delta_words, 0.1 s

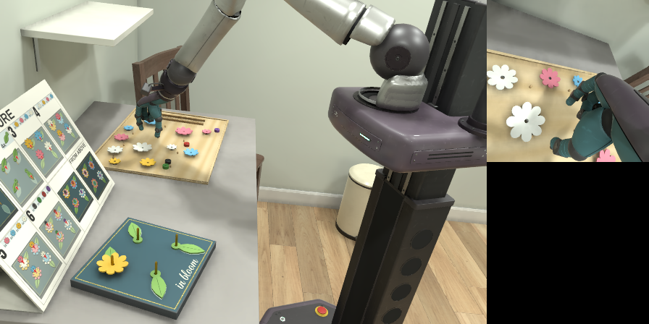R -224 556 1173, 2 100 -1, -80 2 60, 35, tips 15 12 124, 15 81 126, 6 44 74, -10 40 66, -21 39 59. Base. Camera 1429, 5 48 88, 99 -11 0

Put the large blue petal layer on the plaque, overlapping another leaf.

R left 10 down 1 away 74 cw 4 close 1t500500500i500500500m500500500r500500500l500501500 B500500500
